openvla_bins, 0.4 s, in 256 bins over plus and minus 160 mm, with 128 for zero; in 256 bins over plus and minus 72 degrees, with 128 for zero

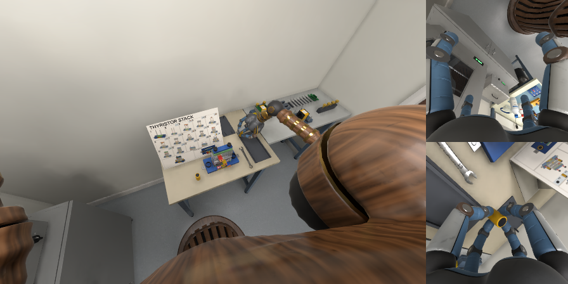R 194 -70 971, -46 37 81, -42 -89 17, 26, tips 0 -24 178, 23 -1 178, 0 22 178, -23 0 179. L -523 343 170, 0 57 82, 93 -31 21, 195, tips 0 110 179, 110 0 179, 0 -110 179, -110 0 179. Base. Head -22 55. Camera 851, 0 -57 -82

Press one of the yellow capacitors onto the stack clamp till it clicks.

111 169 102 126 112 108 15 128 128 128 128 128 128 128 128 128 128 128 128 128 128 128 128 128 128 255 128 128 128 128 128 128 128 128 128 128 128 128 128 128 128 128 128
